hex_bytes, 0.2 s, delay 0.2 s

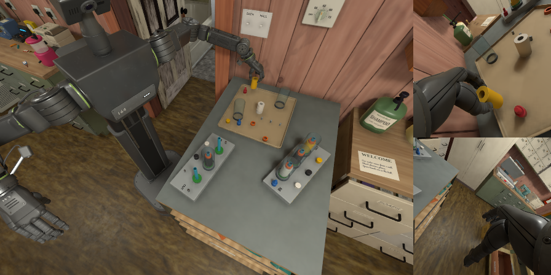R -401 476 112, 0 100 0, 75 0 -67, 81, tips 13 -10 103, 18 89 104, 3 90 105, -11 90 102, -24 88 86. L 256 702 908, 0 100 0, -92 0 40, 29, tips 13 -18 105, 20 -59 105, 5 -60 105, -8 -34 51, -18 -33 46. Base. Camera 1651, -3 81 58, 100 4 0

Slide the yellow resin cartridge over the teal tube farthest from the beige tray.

8008008008008008000008008008008008008008008008008008008008008008009F27DC6A28047FB9C3D3C8007F38007FD8127FA8008008008018017F07FC7FB7EE800800800
